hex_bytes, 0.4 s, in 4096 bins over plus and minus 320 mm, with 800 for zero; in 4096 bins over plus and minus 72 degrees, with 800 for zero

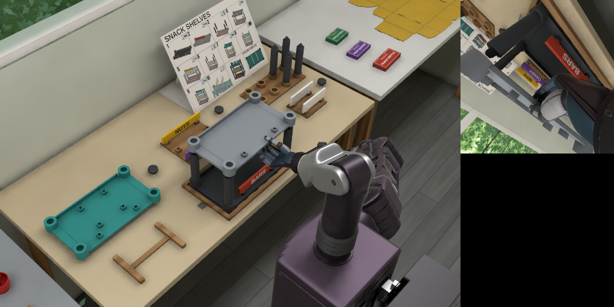R 115 1224 1265, -71 -45 55, -37 89 26, 8, tips 14 32 102, 17 52 105, 4 54 105, -10 53 102, -23 48 92. Base. Camera 1405, 0 71 70, 100 -1 0

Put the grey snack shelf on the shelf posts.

80383D7E87FE80C801FFF7FA7EB81380480A802800800800800800800800800800800800800
